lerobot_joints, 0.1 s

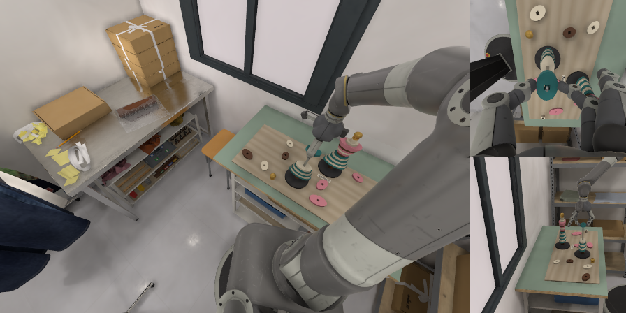R joints 41 15 36 117 -28 60 13, 507 -67 270, 0 0 -100, 89 -46 0, 38, tips 0 -33 176, 30 100 175, 0 28 178, -30 96 176. Torso joints 852. Base. Camera 10 171 869, 55 11 -83, 19 -98 0
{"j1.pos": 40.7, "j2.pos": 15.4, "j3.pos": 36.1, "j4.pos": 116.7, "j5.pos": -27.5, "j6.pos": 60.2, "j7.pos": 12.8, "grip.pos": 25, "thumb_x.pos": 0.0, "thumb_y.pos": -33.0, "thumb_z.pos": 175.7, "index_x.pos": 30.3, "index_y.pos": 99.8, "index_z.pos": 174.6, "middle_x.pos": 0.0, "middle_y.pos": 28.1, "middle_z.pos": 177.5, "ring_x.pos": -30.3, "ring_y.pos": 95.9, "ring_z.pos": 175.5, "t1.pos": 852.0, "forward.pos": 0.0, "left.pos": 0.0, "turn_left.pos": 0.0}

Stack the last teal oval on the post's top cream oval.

{"j1.pos": 38.1, "j2.pos": 16.6, "j3.pos": 35.0, "j4.pos": 117.0, "j5.pos": -30.8, "j6.pos": 59.3, "j7.pos": 16.9, "grip.pos": 15, "thumb_x.pos": 0.0, "thumb_y.pos": -25.3, "thumb_z.pos": 173.9, "index_x.pos": 30.3, "index_y.pos": 99.4, "index_z.pos": 174.8, "middle_x.pos": 0.0, "middle_y.pos": 17.1, "middle_z.pos": 174.5, "ring_x.pos": -30.3, "ring_y.pos": 95.8, "ring_z.pos": 175.5, "t1.pos": 852.0, "forward.pos": 0.0, "left.pos": 0.0, "turn_left.pos": 0.0}
